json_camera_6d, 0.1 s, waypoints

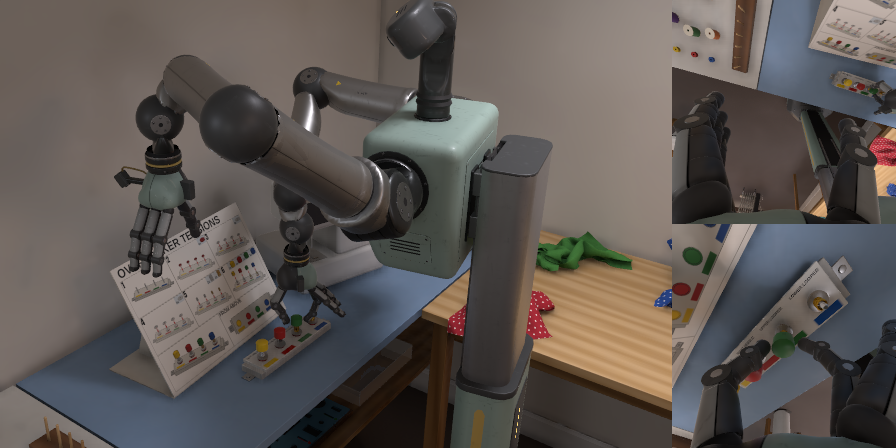R -92 217 1809, -2 90 43, 98 -8 21, 31, tips 0 -25 145, 23 102 129, 0 24 147, -23 103 129. L -287 40 1349, -1 90 43, 40 -39 83, 126, tips 0 76 145, 23 -74 147, 0 -74 147, -23 -74 147. Base. Camera 1047, 2 -90 -43
{"right": {"position": [-0.092, 0.217, 1.809], "rotation": [-0.220, -0.424, 0.879, 0.975, -0.077, 0.207], "gripper": 0.031, "thumb": [0.000, -0.025, 0.145], "index": [0.023, 0.102, 0.129], "middle": [0.000, 0.024, 0.147], "ring": [-0.023, 0.103, 0.129]}, "left": {"position": [-0.287, 0.040, 1.349], "rotation": [-0.915, -0.184, 0.358, 0.402, -0.388, 0.829], "gripper": 0.126, "thumb": [0.000, 0.076, 0.145], "index": [0.023, -0.074, 0.147], "middle": [0.000, -0.074, 0.147], "ring": [-0.023, -0.074, 0.147]}, "base": [0.000, 0.000, 0.000]}

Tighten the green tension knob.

{"right": {"position": [-0.092, 0.216, 1.809], "rotation": [-0.669, -0.333, 0.665, 0.743, -0.272, 0.612], "gripper": 0.031, "thumb": [0.000, -0.025, 0.145], "index": [0.023, 0.101, 0.130], "middle": [0.000, 0.023, 0.146], "ring": [-0.023, 0.102, 0.130]}, "left": {"position": [-0.287, 0.037, 1.349], "rotation": [-0.915, -0.186, 0.357, 0.402, -0.387, 0.830], "gripper": 0.126, "thumb": [0.000, 0.076, 0.145], "index": [0.023, -0.074, 0.147], "middle": [0.000, -0.074, 0.147], "ring": [-0.023, -0.074, 0.147]}, "base": [0.000, 0.000, 0.001]}
